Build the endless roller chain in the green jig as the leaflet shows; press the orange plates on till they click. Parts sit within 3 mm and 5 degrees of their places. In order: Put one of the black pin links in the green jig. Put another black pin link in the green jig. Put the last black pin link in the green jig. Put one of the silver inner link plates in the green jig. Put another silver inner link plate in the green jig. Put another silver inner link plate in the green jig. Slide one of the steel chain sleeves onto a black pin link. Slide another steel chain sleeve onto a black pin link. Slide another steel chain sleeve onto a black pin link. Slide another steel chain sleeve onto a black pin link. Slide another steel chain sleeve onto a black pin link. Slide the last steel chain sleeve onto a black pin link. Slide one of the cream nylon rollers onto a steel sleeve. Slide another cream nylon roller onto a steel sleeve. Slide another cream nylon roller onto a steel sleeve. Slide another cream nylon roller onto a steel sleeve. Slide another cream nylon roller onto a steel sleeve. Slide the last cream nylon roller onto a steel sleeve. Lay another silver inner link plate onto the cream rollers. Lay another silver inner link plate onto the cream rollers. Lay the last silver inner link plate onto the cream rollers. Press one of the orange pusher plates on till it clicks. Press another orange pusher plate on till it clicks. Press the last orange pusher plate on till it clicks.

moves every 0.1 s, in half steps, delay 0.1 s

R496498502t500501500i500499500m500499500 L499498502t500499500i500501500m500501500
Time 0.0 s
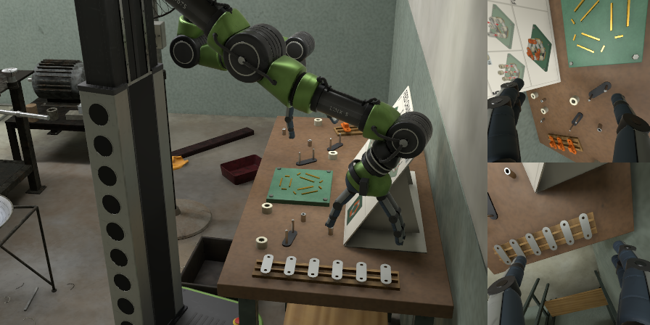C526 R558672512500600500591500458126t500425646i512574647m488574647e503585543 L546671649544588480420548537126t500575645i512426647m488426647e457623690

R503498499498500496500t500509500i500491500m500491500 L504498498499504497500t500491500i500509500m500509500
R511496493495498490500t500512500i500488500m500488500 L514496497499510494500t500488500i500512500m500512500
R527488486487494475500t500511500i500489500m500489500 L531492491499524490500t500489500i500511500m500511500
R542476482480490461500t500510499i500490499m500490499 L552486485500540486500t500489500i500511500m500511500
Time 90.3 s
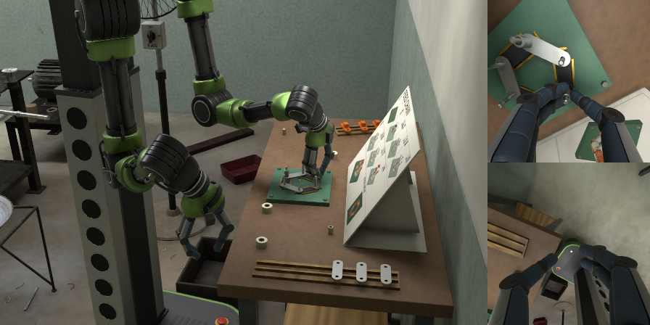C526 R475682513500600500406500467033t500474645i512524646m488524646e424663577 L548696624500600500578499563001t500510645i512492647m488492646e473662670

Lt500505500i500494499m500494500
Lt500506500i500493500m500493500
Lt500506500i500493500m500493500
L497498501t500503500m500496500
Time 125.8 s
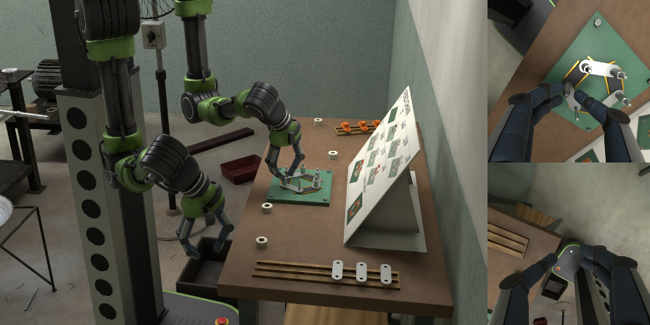C526 R475682513500600500406500467033t500474645i512524646m488524646e424663577 L524689617501600500591499541015t500516646i512484647m488485647e464663678

L504480602500466500500
L505496624500456500500
L505504635500450500500
L504508637500446500500
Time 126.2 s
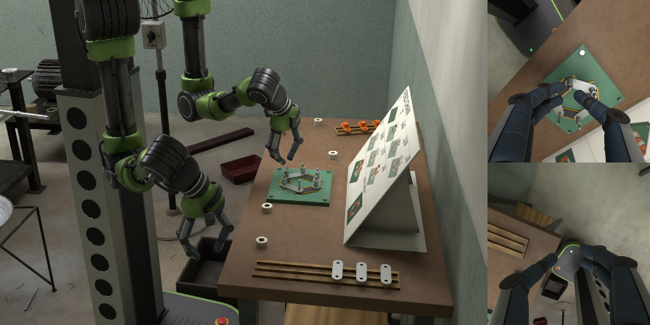C526 R475682513500600500406500467033t500474645i512524646m488524646e424663577 L525685634500600500581500558015t500516646i512484647m488485647e458663685

L504508637500444500500
L505508635502444501500
L505508635503442499500
L505508635503442499500
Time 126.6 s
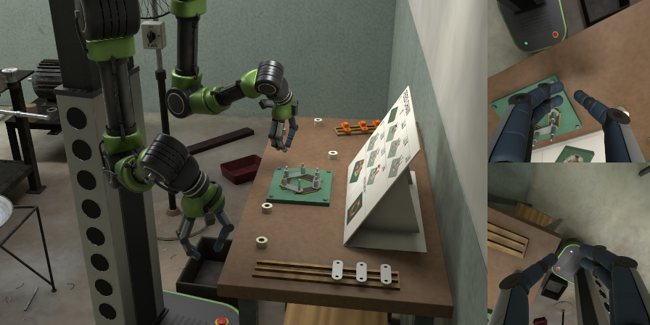C526 R475682513500600500406500467033t500474645i512524646m488524646e424663577 L526687657500600499558501581015t500516646i512484647m488485647e448662688

L504508637503442499500
L505508638501442498500
L505508638501444498500
L506508636503444499500
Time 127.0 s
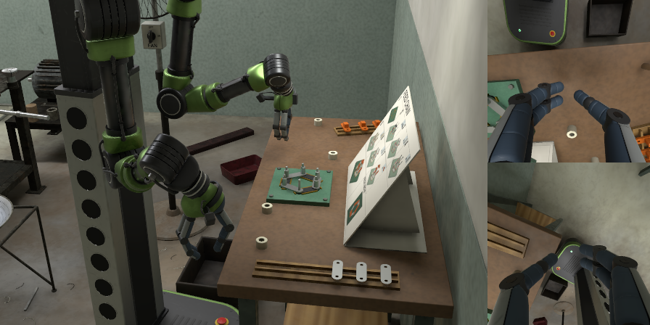C526 R475682513500600500406500467033t500474645i512524646m488524646e424663577 L527688680500600499527501596015t500516646i512484647m488485647e443661683

L506508634502448501500
L506508626502452501500
L505506612502462501500
L504504592503470499500
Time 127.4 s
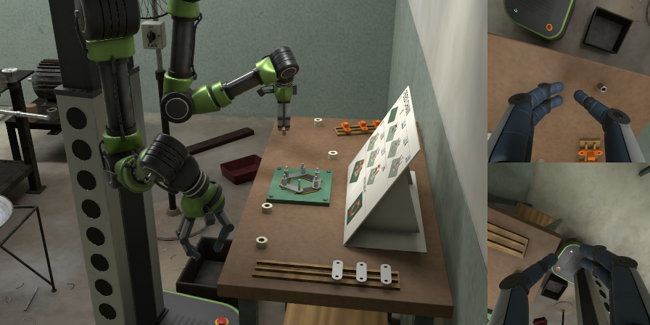C526 R475682513500600500406500467033t500474645i512524646m488524646e424663577 L528690702500600499497501600015t500516646i512484647m488485647e448662677

L503504566503480499500
L501502543503486499500
L500500523
hold
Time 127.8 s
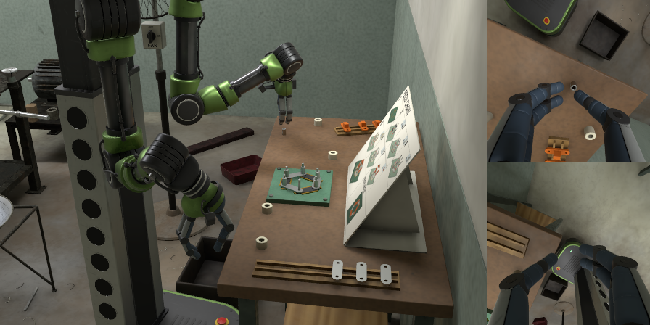C526 R475682513500600500406500467033t500474645i512524646m488524646e424663577 L529690714500600500485500599015t500516646i512484647m488485647e452663677

hold
L499500502
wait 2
L499506502
L500516504
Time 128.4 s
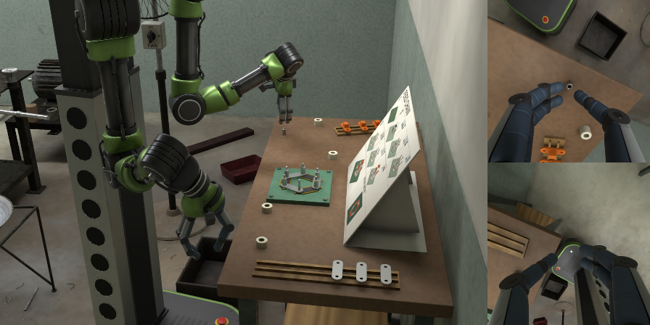C526 R475682513500600500406500467033t500474645i512524646m488524646e424663577 L529690714500600500484500599015t500516646i512484647m488485647e453663677

L500532507500502500500
L502544508
L502548508
L500544504
